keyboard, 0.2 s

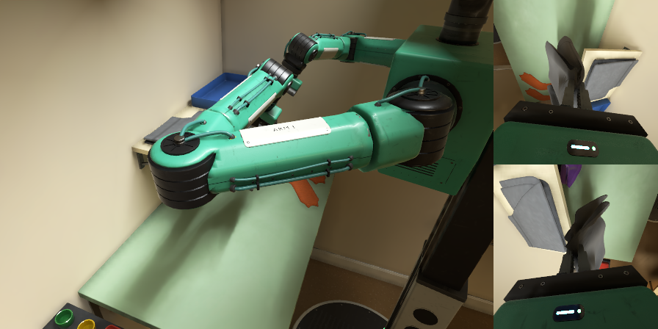R 81 442 1006, -46 89 -3, 84 42 -35, 9. L 11 442 823, -28 88 39, -85 -41 33, 8. Base. Camera 953, 1 56 83, 100 -2 0

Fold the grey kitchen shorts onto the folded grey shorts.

R> a1 r17 w3 j1 x4 L> a2 r17 w3 j1 x4
